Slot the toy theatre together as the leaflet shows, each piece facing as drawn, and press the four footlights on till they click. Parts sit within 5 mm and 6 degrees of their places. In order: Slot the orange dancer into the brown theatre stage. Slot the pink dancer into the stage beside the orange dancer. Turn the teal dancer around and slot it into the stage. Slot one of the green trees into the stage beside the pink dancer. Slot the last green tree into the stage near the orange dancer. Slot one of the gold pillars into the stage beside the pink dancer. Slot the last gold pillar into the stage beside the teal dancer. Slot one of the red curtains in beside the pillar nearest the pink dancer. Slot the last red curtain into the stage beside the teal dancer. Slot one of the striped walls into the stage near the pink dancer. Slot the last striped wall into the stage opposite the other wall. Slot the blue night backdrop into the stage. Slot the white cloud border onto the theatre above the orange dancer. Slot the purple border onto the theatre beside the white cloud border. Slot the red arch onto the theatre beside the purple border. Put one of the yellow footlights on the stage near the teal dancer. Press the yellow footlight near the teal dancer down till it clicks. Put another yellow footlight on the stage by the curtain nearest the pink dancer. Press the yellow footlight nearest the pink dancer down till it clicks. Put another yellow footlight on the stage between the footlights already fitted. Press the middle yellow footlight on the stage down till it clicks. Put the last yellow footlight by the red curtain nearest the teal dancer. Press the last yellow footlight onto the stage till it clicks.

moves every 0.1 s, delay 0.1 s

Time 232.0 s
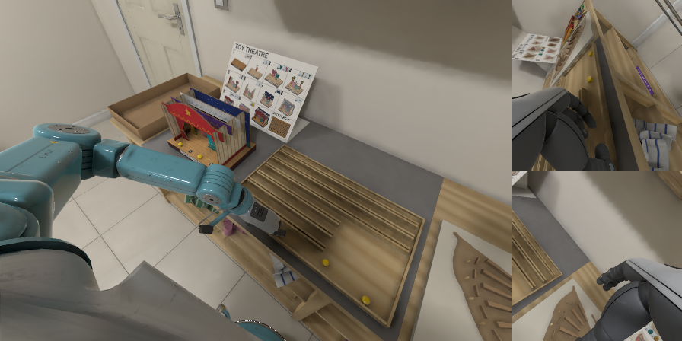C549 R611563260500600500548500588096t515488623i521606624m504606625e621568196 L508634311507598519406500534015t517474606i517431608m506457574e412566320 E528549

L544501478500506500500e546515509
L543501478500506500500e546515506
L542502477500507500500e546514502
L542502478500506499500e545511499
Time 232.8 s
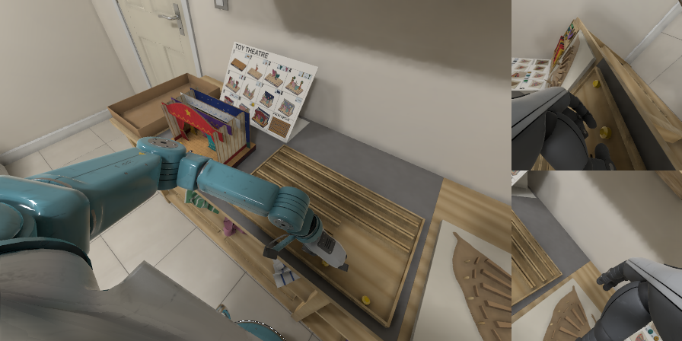C549 R611563260500600500548500588096t515488623i521606624m504606625e621568196 L543635293510598518413500550015t517474606i517431608m506457574e450577323 E528549

hold
hold
hold
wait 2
L499500501
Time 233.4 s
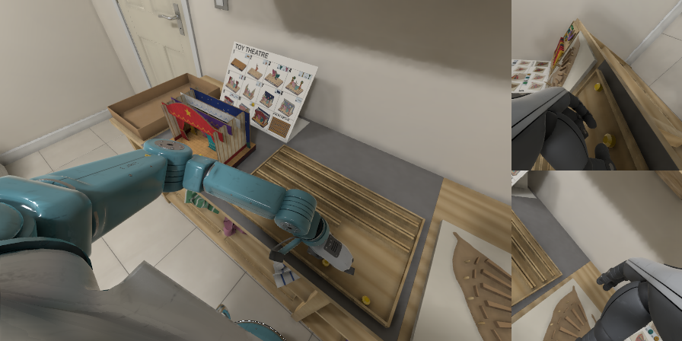C549 R611563260500600500548500588096t515488623i521606624m504606625e621569196 L545635292510598518413500550015t517474606i517431608m506457574e453578323 E528549

hold
hold
hold
L499506501
L498511502
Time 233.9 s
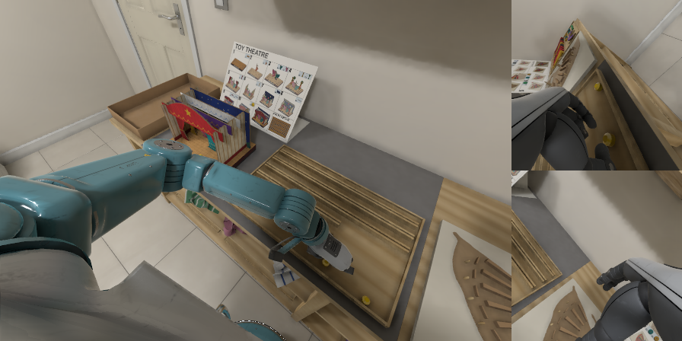C549 R611563260500600500548500588096t515488623i521606624m504606625e621569196 L544635292510598518413500550015t517474606i517431608m506457574e453578323 E528549

L499513502
L500513501
L500512500
L500509499
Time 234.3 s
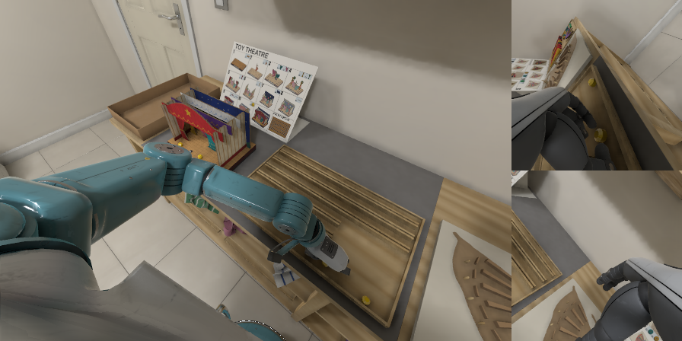C549 R611563260500600500548500588096t515488623i521606624m504606625e621569195 L544641293510598518413500550015t517474606i517431608m506457574e453580321 E528549

hold
hold
Lt501498501i500502501
Lt501495501i501504501
Lt501496500
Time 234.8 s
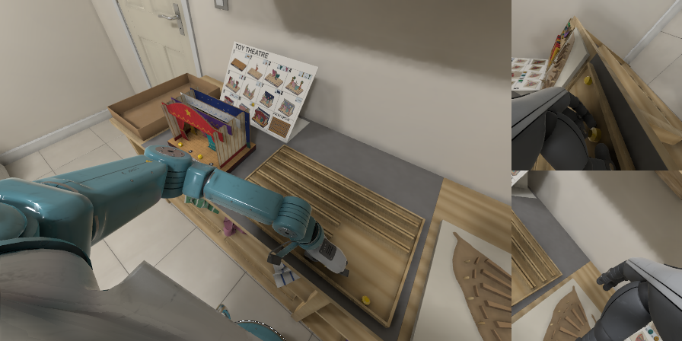C549 R611563260500600500548500588096t515488623i521606624m504606625e621569196 L544643293511598518413500550014t517474606i517432607m506457574e453581321 E528549

L499502501t500496499i500505500
Li500505500
Lt500498500i500505500
Li500504501
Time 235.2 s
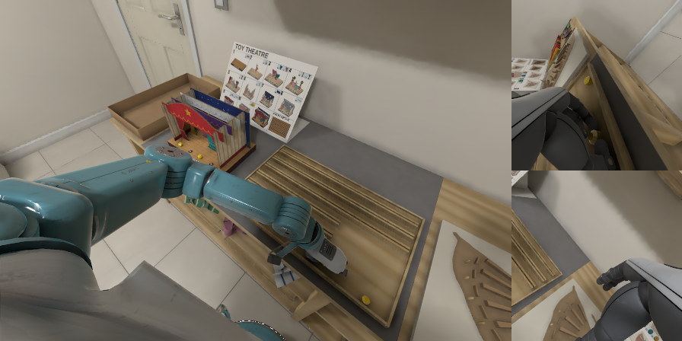C549 R611563260500600500548500588096t515488623i521606624m504606625e621569196 L544643293511598518414500550007t518469606i518437607m506457574e453581321 E528549

Lt500498501i500504501
Lt500497500i500504501
Lt500500499i500501500
Lt500498498i500502498m500500499
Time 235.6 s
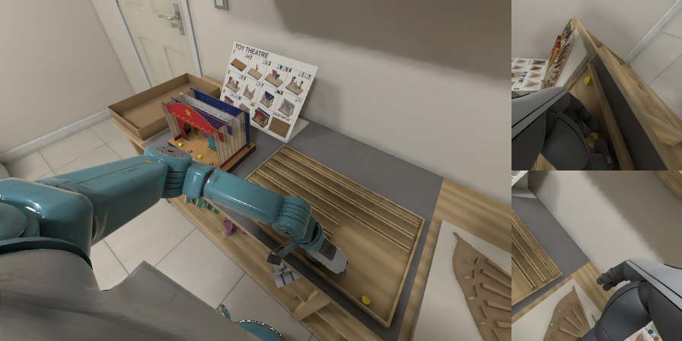C549 R611563260500600500548500588096t515488623i521606624m504606625e621569196 L544642293511598518414501550004t517468607i518441608m506457574e453581321 E528549

Li501503498m500500497
L499501501t501496499
L499498500m500500497
L499494500i500504499m500500497
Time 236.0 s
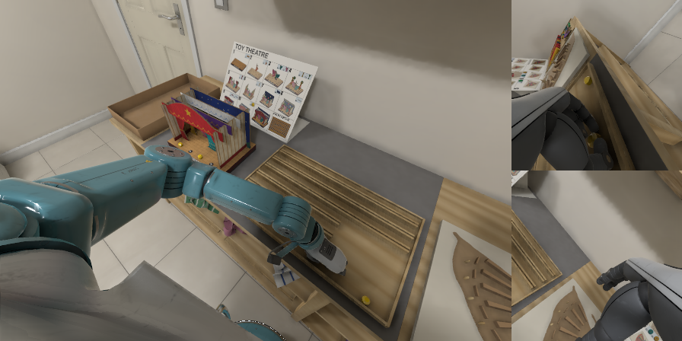C549 R611563260500600500548500588096t515488623i521606624m504606625e621569196 L544643293511598518414500550003t518467606i519441607m506457572e453581321 E528549

L500491501t500498499i500503500m500500497
L501490500i500502500m500500497
L501488500m500499498
L500486500t500498499i501502499
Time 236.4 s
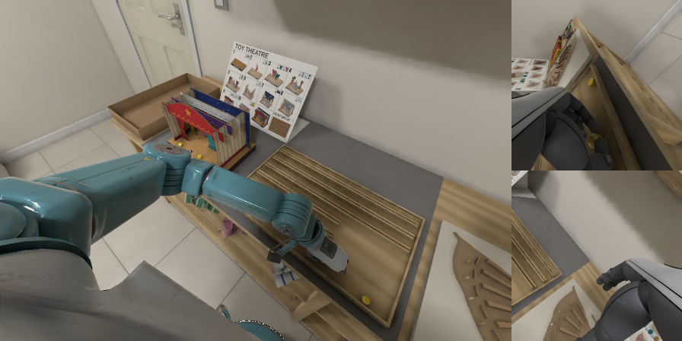C549 R611563260500600500548500588096t515488623i521606624m504606625e621569196 L544639293510598518413500550002t518467606i518442608m506457568e452580322 E528549

L500490500
Lm500500501
Li500502500
L500500500t500499500
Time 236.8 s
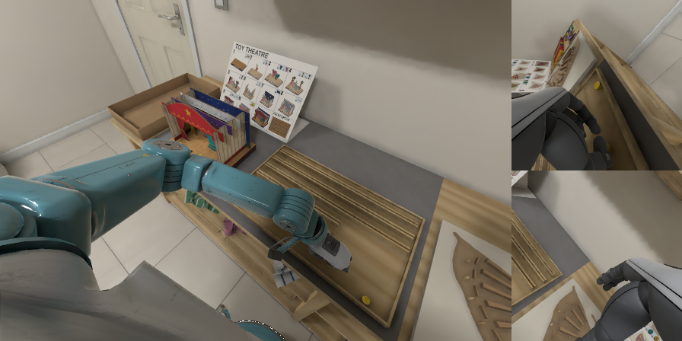C549 R611563260500600500548500588096t515488623i521606624m504606625e621569196 L544635293510598518413500550000t518465605i519444607m506456567e452578323 E528549

Lt500496501i500504501m500500507
Li500504500
L499500501t499502501i499494500m500500502
L497500505t499510502i498487500m500500502
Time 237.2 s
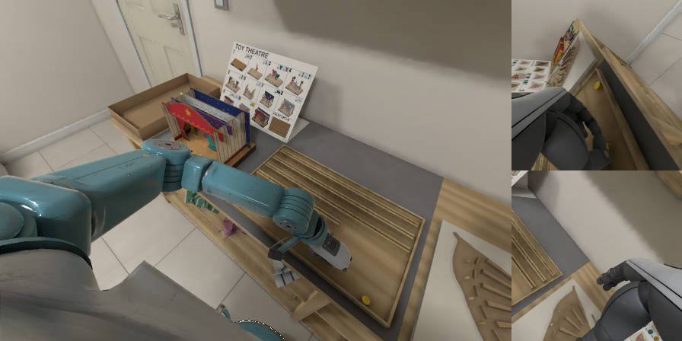C549 R611563260500600500548500588096t515488623i521606624m504606625e621569196 L544635293510598518413500550000t518462606i519447608m506456574e452578323 E528549

L496500509t499513500i498485500m500500501
L495500511
L496500510
L497500506
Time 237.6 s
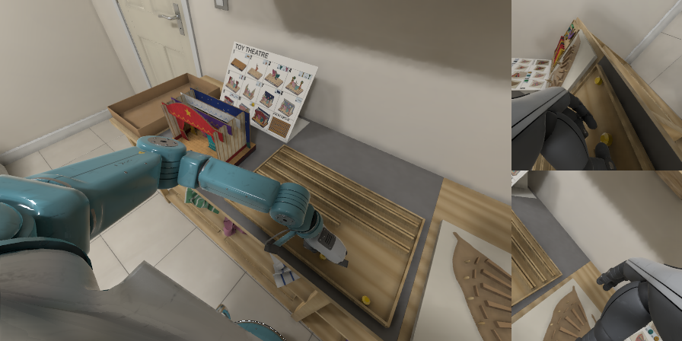C549 R611563260500600500548500588096t515488623i521606624m504606625e621569195 L542635297510598518413500550015t517474606i517432608m506456574e450577324 E528549

hold
L500500500
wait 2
L501500500500497500500
L501500500500493500500
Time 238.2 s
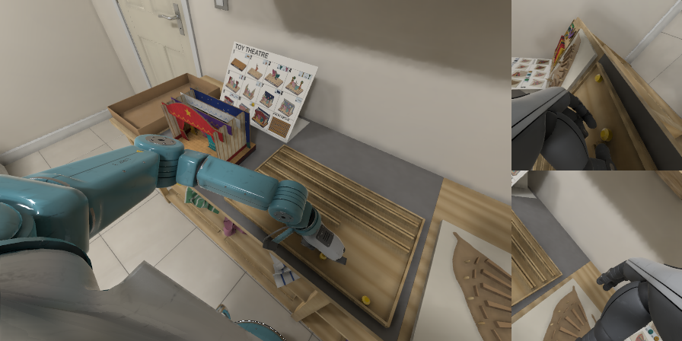C549 R611563260500600500548500588096t515488623i521606624m504606625e621569196 L542635298510598518413500550016t517475606i517431608m506456574e449576324 E528549

L501500500500490500500
L502500499500487500500
L503500499500485500500
L502500500500485500500
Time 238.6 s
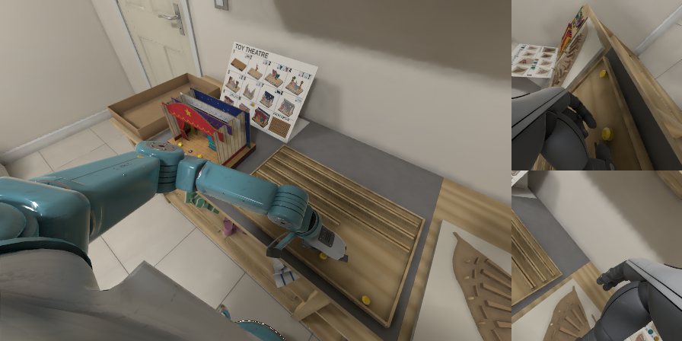C549 R611563260500600500548500588096t515488623i521606624m504606625e621569195 L542635298508598519407500537016t517475606i517431608m506456574e449580322 E528549

L502500500501486499500
L502500499501487500500
L502500500500489500500
L501500500500492500500
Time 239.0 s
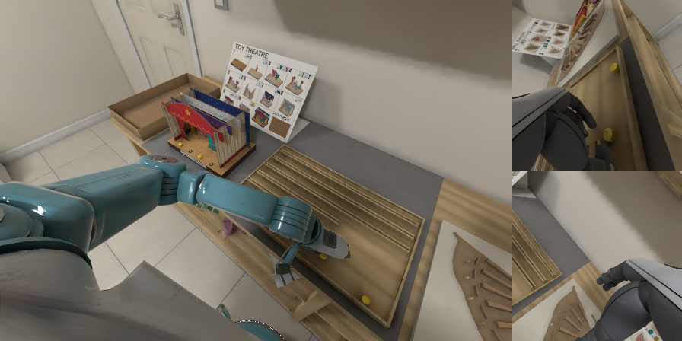C549 R611563260500600500548500588096t515488623i521606624m504606625e621569196 L543635298503598520401500516016t517475606i517431608m506456574e450585318 E528549

hold
hold
hold
L503505499e504500500
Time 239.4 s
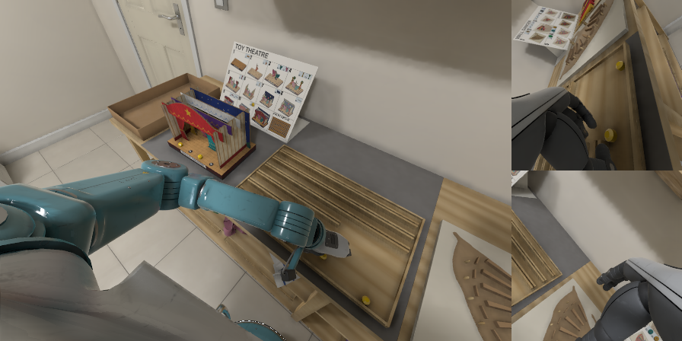C549 R611563260500600500548500588096t515488623i521606624m504606625e621569196 L543635298502598521400500509016t517475606i517431608m506456574e450587317 E528549

L506510499e506502498
L505513499e504504496
L501514499e501505496
L500512500
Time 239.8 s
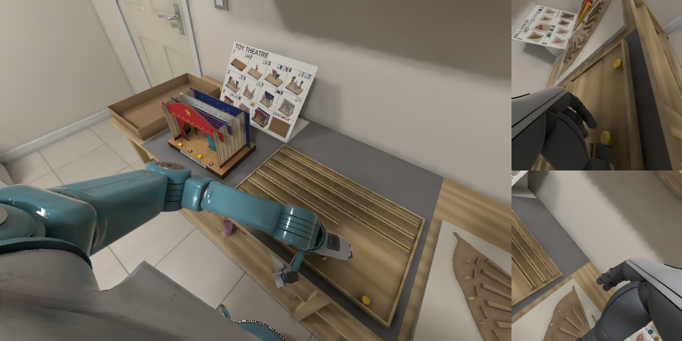C549 R611563260500600500548500588096t515488623i521606624m504606625e621568196 L545639297502598521400500509016t517475606i517431608m506456574e452587316 E528549

L500509500
L500505500
hold
hold
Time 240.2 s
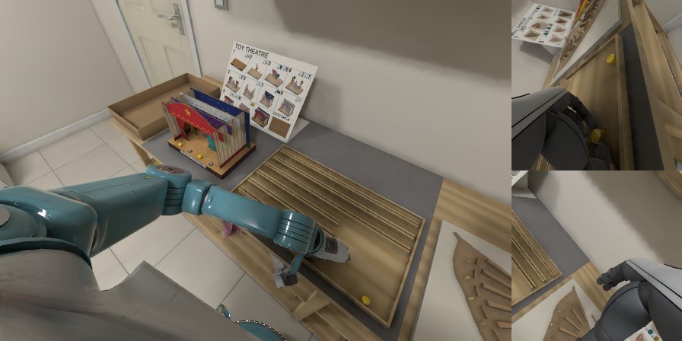C549 R611563260500600500548500588096t515488623i521606624m504606625e621568196 L545642297502598521400500510016t517475606i517432607m506456574e452589315 E528549

Lt500497500i500502501
Lt500495500i500504501
hold
Li500505500
Li501505500
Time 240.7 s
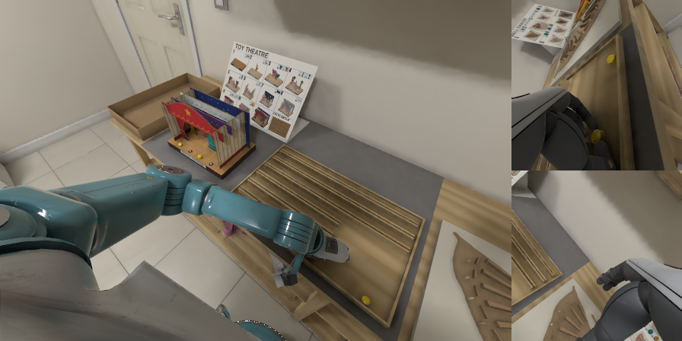C549 R611563260500600500548500588096t515488623i521606624m504606625e621568196 L545642297502598521400501510010t517471606i517435608m506456574e452589315 E528549

Lt500498500i500505500
Li500505500
Lt500497500i500504501
Lt500500499i500501500m500500499
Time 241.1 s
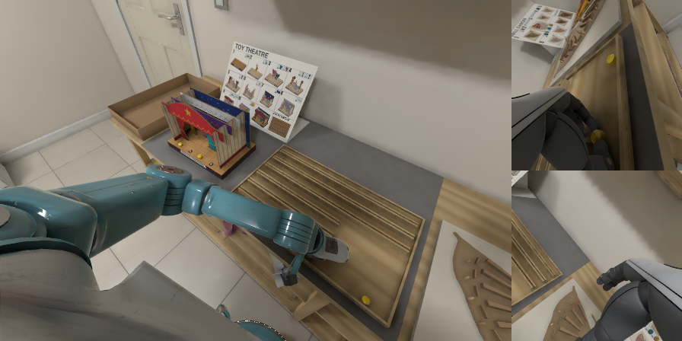C549 R611563260500600500548500588096t515488623i521606624m504606625e621568196 L545642297502598521400500510006t517469607i518440607m506456574e452589315 E528549

Lt501498498i501502498m500500497
Li500502498
L499499500t501496499i501503499m500500497
L499495500m500500497
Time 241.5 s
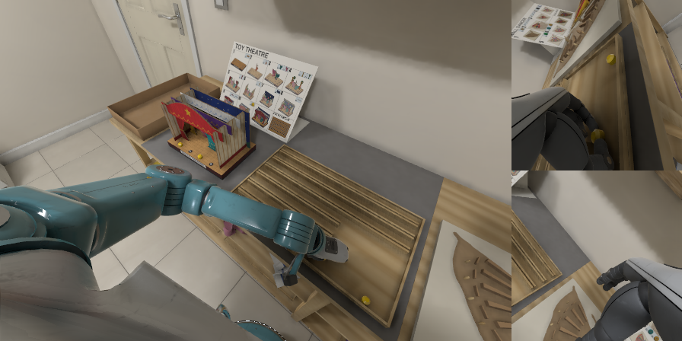C549 R611563260500600500548500588096t515488623i521606624m504606625e621568196 L545642297502598521400500510005t518468606i518440607m506456572e452589315 E528549

L500492500t500499500i500503500m500500497
L501492500i500502500m500500497
L501492500
L500491500
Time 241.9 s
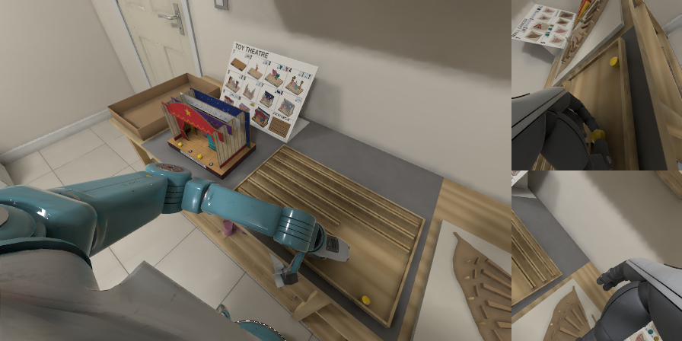C549 R611563260500600500548500588096t515488623i521606624m504606625e621568196 L545640297502598521400500509005t518468606i518440608m506456568e452588315 E528549

L500488500
L500487500
L500491500
hold
